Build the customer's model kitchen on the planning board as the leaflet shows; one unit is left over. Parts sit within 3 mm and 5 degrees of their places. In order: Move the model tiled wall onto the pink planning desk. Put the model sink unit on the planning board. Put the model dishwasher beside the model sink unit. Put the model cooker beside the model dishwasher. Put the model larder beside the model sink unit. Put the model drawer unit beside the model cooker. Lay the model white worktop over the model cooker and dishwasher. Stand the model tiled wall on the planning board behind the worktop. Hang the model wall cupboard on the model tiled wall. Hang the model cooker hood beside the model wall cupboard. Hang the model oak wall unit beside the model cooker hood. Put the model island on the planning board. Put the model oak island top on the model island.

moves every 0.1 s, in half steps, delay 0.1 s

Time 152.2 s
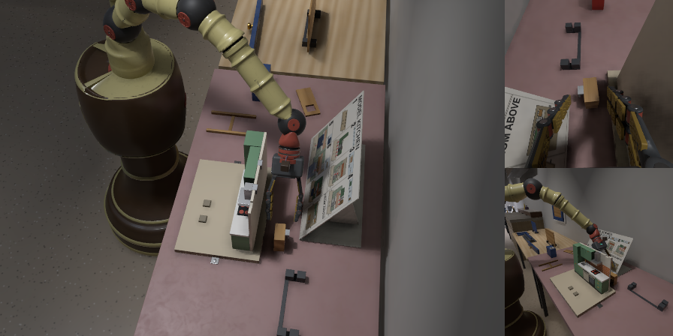C552 R513849478491577437401499514067e452735574

R497506496500498498500
R496518486500494498500
R495528475500494500500
R493538467500496500500
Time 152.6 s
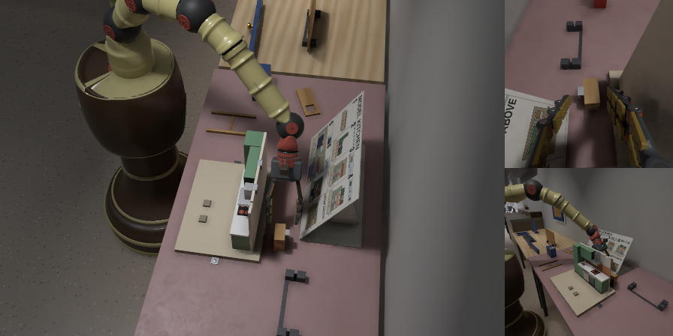C552 R513852476493577437401500511067e452736573

R493540465500498500487
R495530475
R496514488
R498500498498500498500
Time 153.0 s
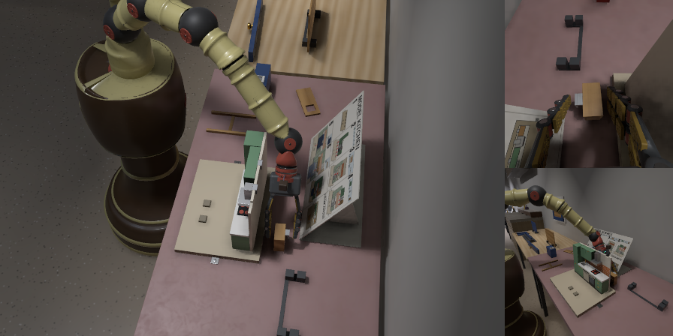C552 R513861469493578437401499510067e453743568

hold
hold
R498498500500500500481
hold
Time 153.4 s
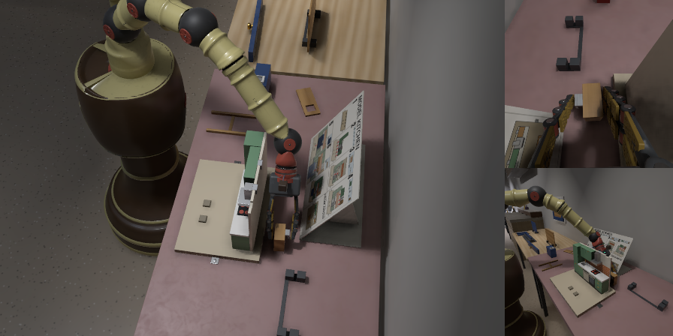C552 R513861469493577437401500510053e453744568

hold
hold
hold
hold
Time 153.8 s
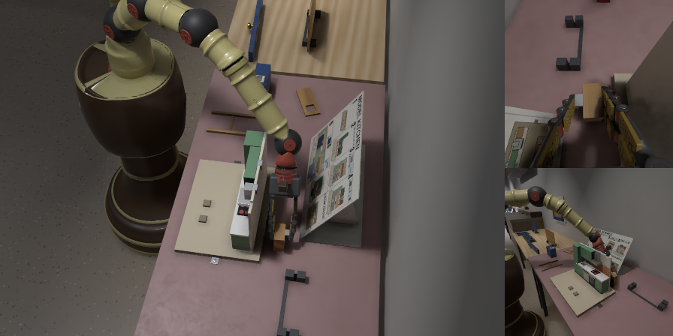C552 R513861469493577437401500510044e453744568

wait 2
R498494502
R498490502
R496482503
R496472503
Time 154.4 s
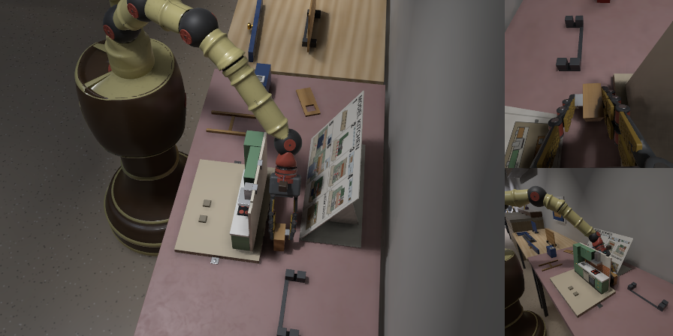C552 R513861469493577437401500510043e453744568

R498462502
R498454500
R498448500
R498442498500502500500
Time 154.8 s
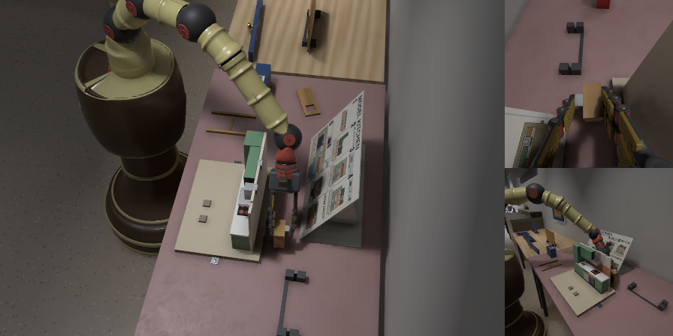C552 R512854469493577437401500510043e451740569

R498438498
R497434496
R499424494500502500500
R499418494
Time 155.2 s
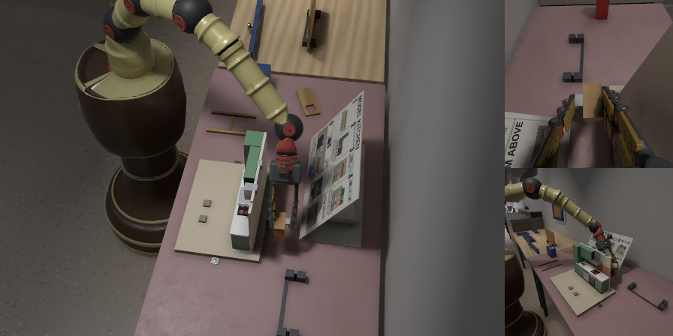C552 R513842468493577437401500511043e449733570

R499418492500502500500
R499418490500502500500
R497422490500502500500
R497424490500502500500
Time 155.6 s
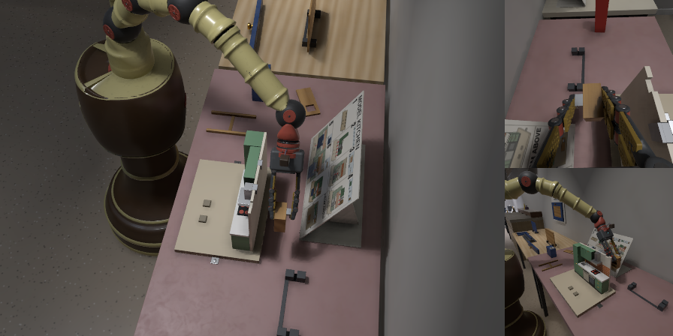C552 R513826466492577437401500512043e446726572

R493424491500502500500
R485420490
R473420492500502500500
R463424495
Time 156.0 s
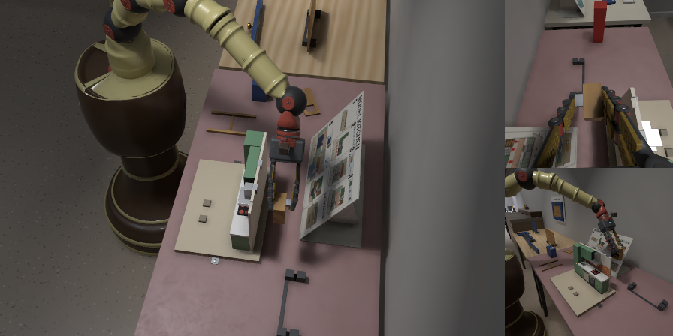C552 R512811464491577437401500513043e443721573

R449438497500502500500
R437450498500504500500
R428470502
R426488504
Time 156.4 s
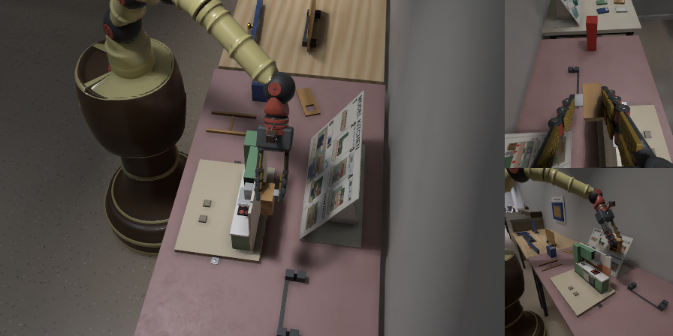C552 R502798462491578437401500515043e436712576

R430508507500502500500
R441520508
R457532510500502502500
R473536512500502502500
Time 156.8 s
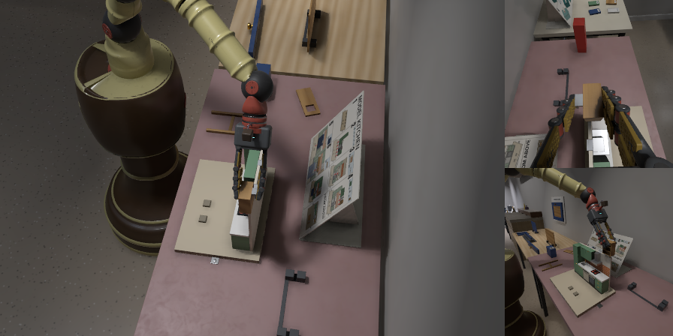C552 R488799463490577437401500516043e428706578

R487538512
R497534510
R501526508
R501518508
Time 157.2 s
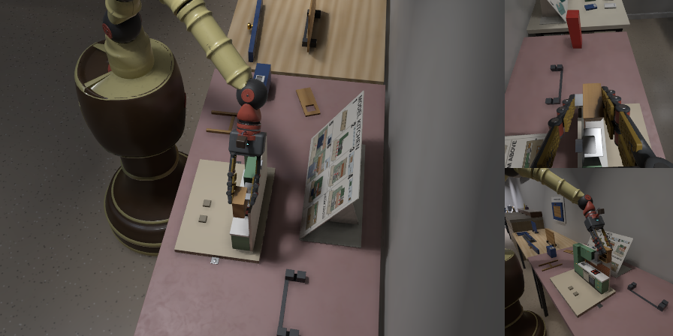C552 R485808465489577438401499517043e428708578

R501508506
R501502504
hold
hold
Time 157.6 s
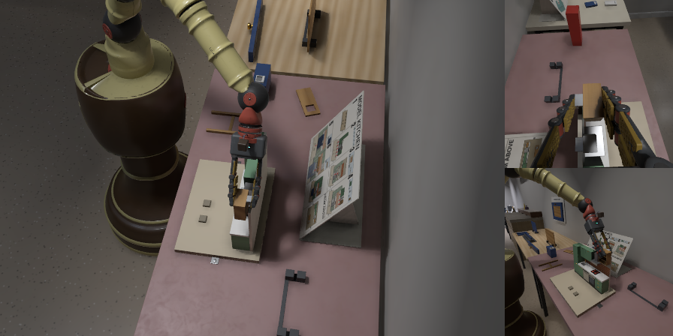C552 R485811466489577438401499517043e429709578

hold
R498498502
R501502504
R503504506
R505504505
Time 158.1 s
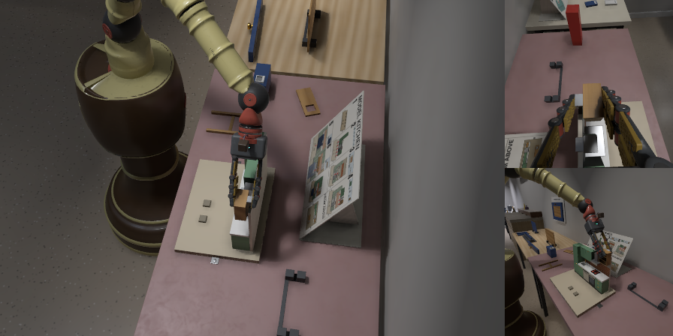C552 R486812466489578438401499517043e429709577

R503504506
R501506504
R498508502
R498508502
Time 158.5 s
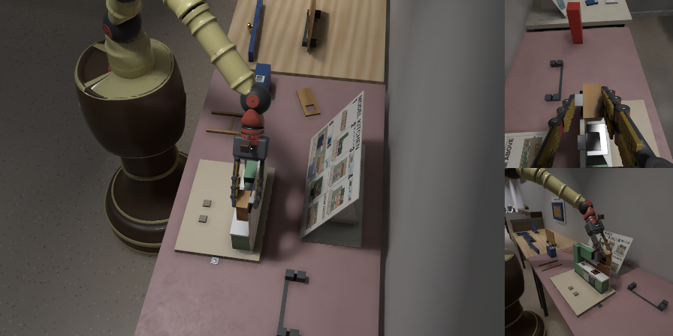C552 R487814467489577438401499517043e430710577

R496508503
R496508503
R496508503
R498508502
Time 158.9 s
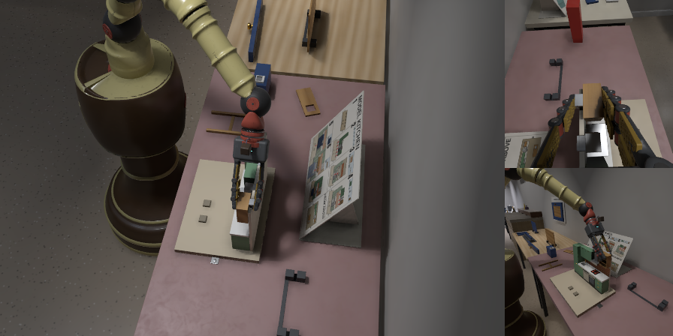C552 R487816467489577438401499517043e431711577

R498508502
R498508502
R498508502
R496508503
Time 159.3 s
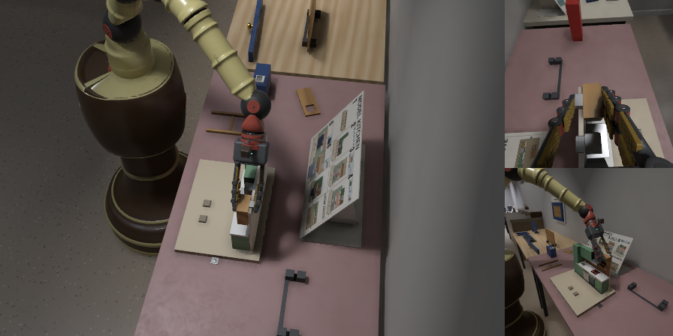C552 R487818467489577438401499517043e431712576

R496496503
hold
hold
hold
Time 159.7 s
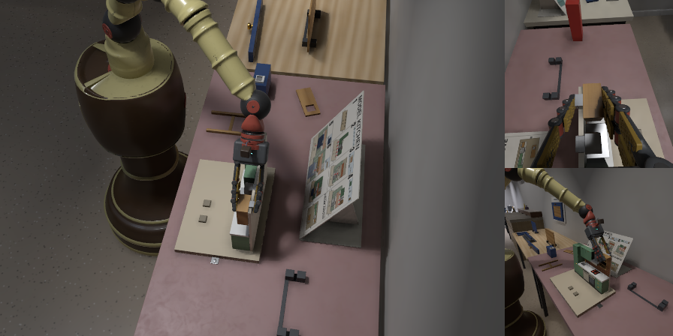C552 R487818467489577438401500517043e431712576

hold
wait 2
R499498506
R497500510
hold
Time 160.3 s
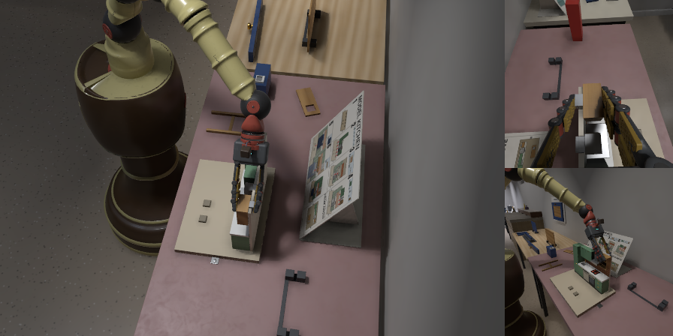C552 R487818467489577438401500517043e431712576

R497502504
R500502498
R498504500
R498502502500500498500
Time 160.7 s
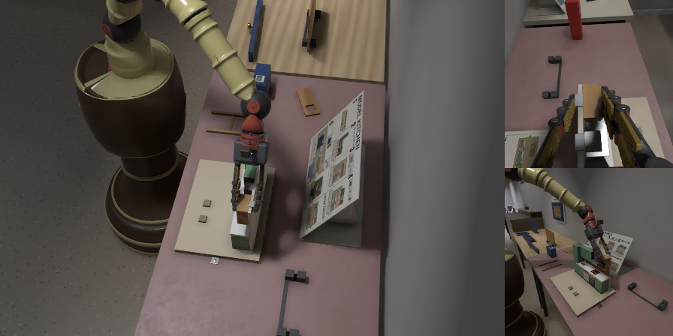C552 R487820467489578438401499517043e432713576

R496500503
hold
hold
R498498502500500500515
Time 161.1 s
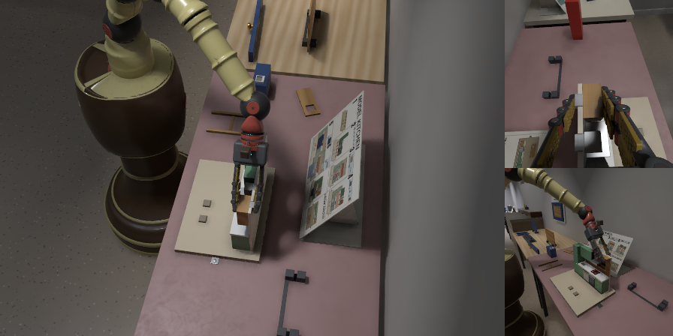C552 R487820467490577438401500516043e431713576

hold
R498496502
hold
hold
R496494503
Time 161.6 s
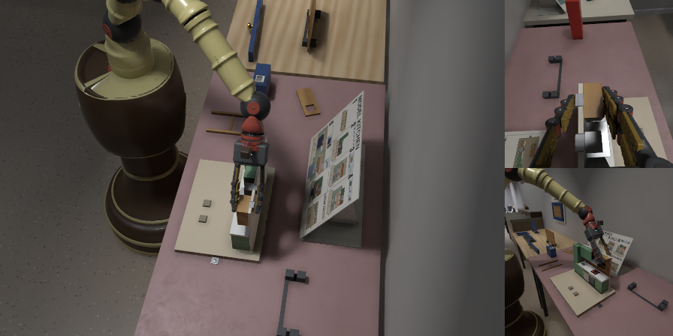C552 R487820467490577438401500516053e431713576

hold
hold
hold
R499494504
R499488510
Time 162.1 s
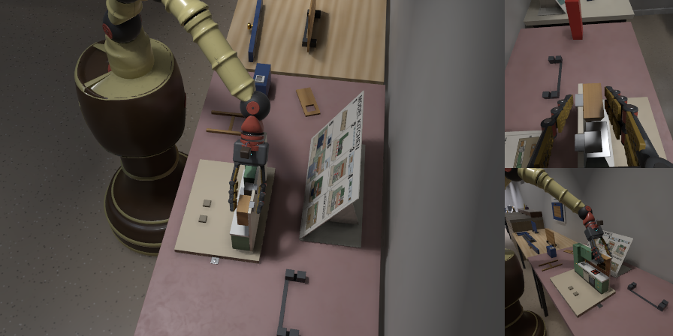C552 R487820467490577438401500517059e431713576

R501472522
R502458532
R503446540499502496500
R506446546501504492500
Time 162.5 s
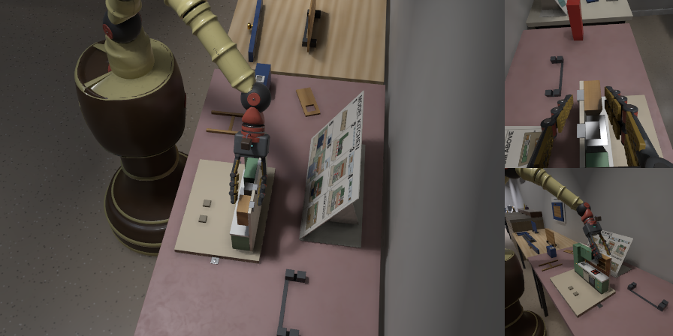C552 R488815472490577437401501517059e430709579

R513444549501510478500
R521448550499516466503
R529450553502520455500
R536458556505522451504
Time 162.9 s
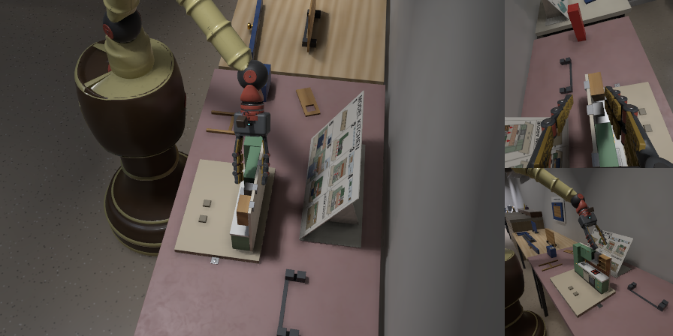C552 R492804482499578437405519525059e425702588

R540466559509524446500
R543476565513526446506
R544486573519526447500
R543492577523526448500
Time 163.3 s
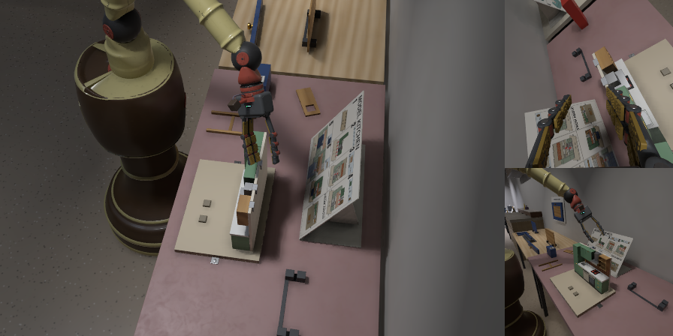C552 R501798494518578441425550543065e418696596

R539500578528526450500
R535504580530526452503
R533508582534526455500
R532510585539526458500
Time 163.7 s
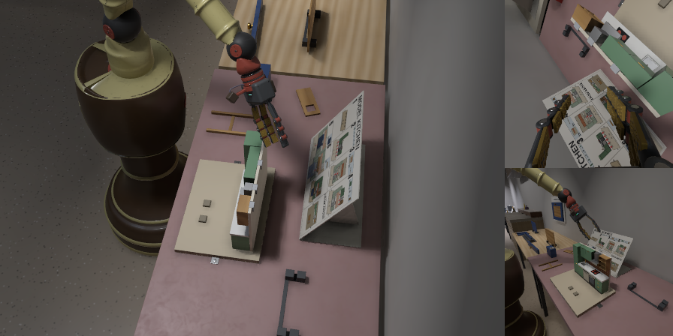C552 R509799511536579450456561566068e414693602

R530514585543528460500
R530514585546528464503
R528516587550528467500
R524518590553528471500
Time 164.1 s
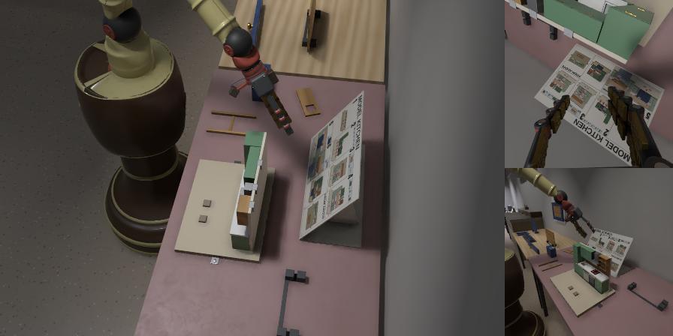C552 R516802528549580465488546588071e412691606

R521522592555528476500
R517526595558530480503
R511530593561530486500
R504532590559528490500
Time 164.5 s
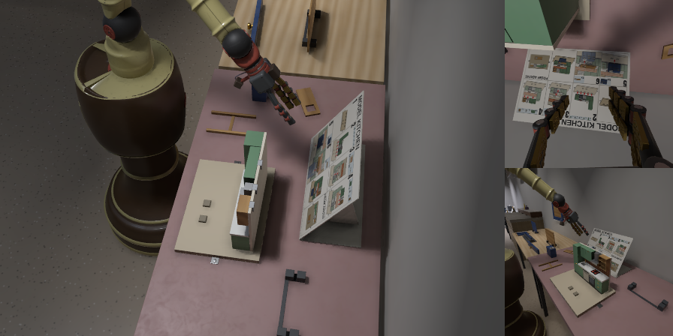C552 R521808547557581485514508599074e411692608

R498532587558528496500
R490536588559530500500
R483536587559530506500
R477536586558530512503
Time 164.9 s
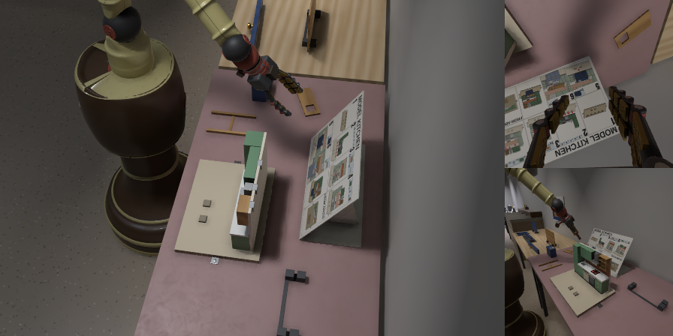C552 R520815565558581506536468588074e412694608

R471532585555530517500
R467532587553530521500
R463530586552530525500
R461530584551532532500
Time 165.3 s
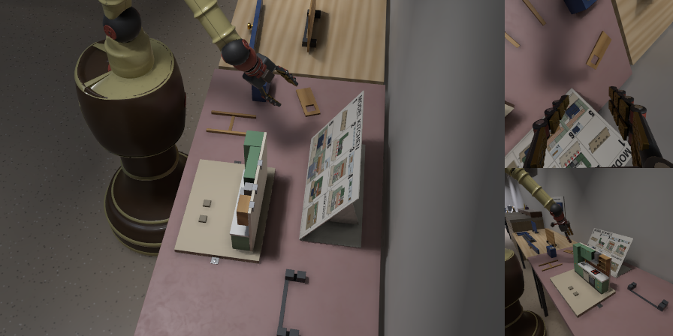C552 R515822582551582525559445560075e415694607

R457530585547532536500
R455528585544532539500
R453528585540532543500
R451528585535532548500
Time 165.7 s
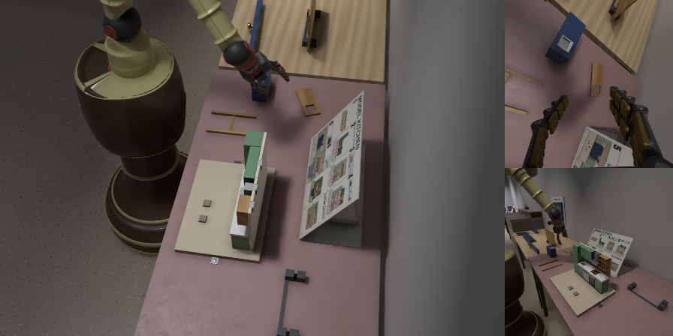C552 R506829600538583541583450524077e418694607

R453530585531532550500
R456530581525532549500
R464534574519530548500
R471538567514526543500
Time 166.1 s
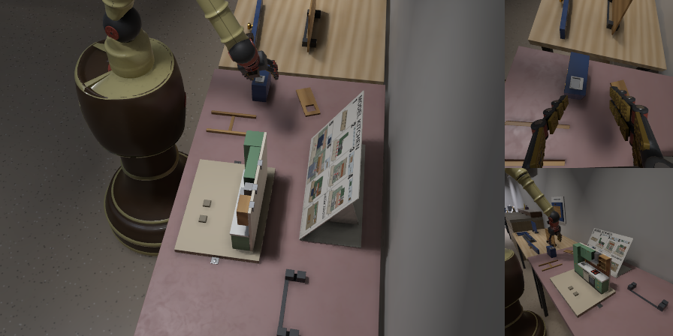C552 R498836617520584551598480494077e424695609

R481540555510518529500
R491536540506510515500
R497524523503504506500
R499512510
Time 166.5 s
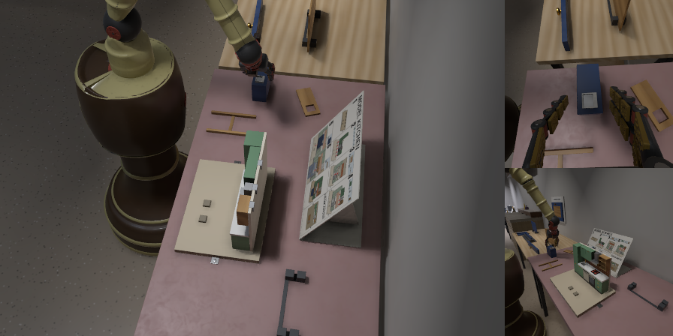C552 R495844627510583554598500482077e432699610

hold
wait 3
R498498500
hold
hold
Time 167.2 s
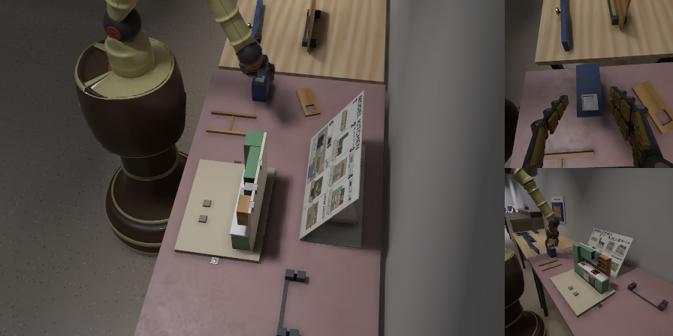C552 R495845628510583555598500482077e434700610

R498498498
hold
hold
R499500504
R501508508
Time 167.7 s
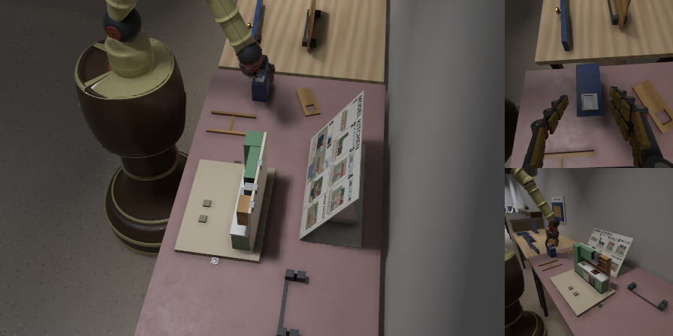C552 R495845628510583555598500482077e434700610

R502522518500498500500
R503536526
R504546532
R504546532500500500486
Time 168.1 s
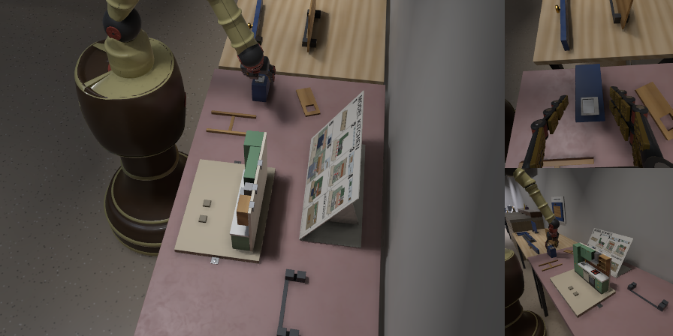C552 R496850631509583555599500483077e438703610

R501534524
R500516514
R497504506
hold
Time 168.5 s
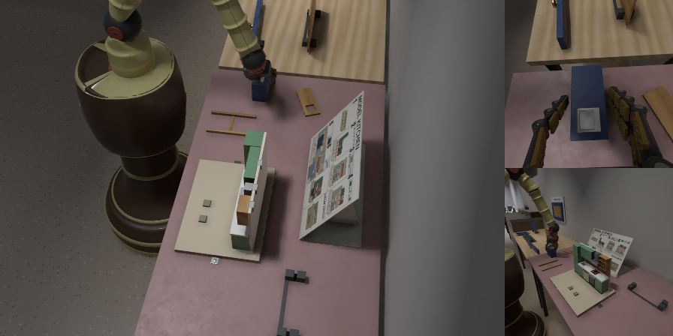C552 R497858636509583555599500484072e443708611

hold
R500498500500500500482
hold
hold
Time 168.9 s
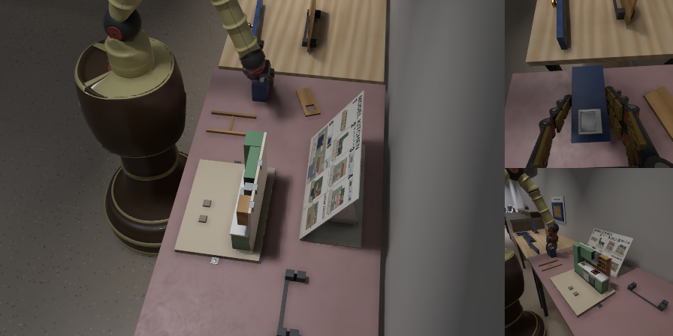C552 R497858636509583555599500483059e443708612

hold
hold
hold
hold
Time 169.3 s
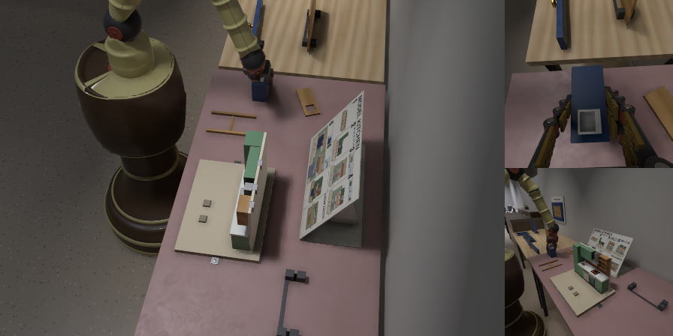C552 R497858636509583555599500483053e444708612

hold
R498492498
R498486498
R498470498
